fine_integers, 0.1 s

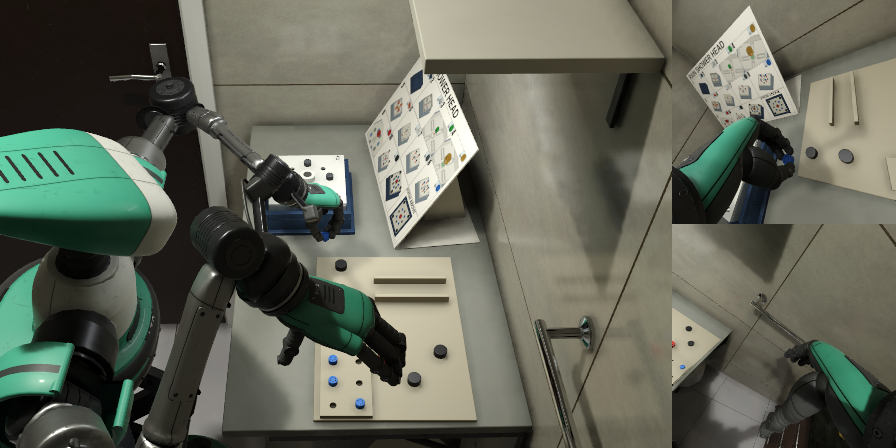R 439 -272 485, 0 0 -100, 100 0 0, 96, tips 15 -12 123, 21 106 124, 4 106 125, -13 107 122, -28 104 102. L 421 308 110, 2 1 -100, -82 -58 -2, 9, tips 15 -35 124, 24 -59 125, 6 -59 125, -10 -42 56, -22 -42 51. Base. Camera 427 -762 1154, 1 72 -69, 100 -1 1
43893,-27165,48459,-22171,-22207,20,9600,1494,-1203,12306,2112,10564,12424,394,10632,12533,-1255,10667,12163,-2815,10435,10223,42117,30754,10982,-27712,14381,-174,908,1497,-3474,12400,2376,-5858,12527,590,-5906,12479,-1034,-4243,5601,-2168,-4183,5102,0,0,0

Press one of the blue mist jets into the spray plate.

43890,-27159,48463,-22176,-22208,17,9600,1492,-1200,12307,2112,10562,12425,393,10631,12533,-1256,10666,12164,-2816,10434,10224,41084,34065,11448,-28717,12148,-21,0,1597,-4291,12103,2312,-5442,12318,588,-5496,12283,-1058,-4277,5587,-2103,-4095,5154,17,16,-1
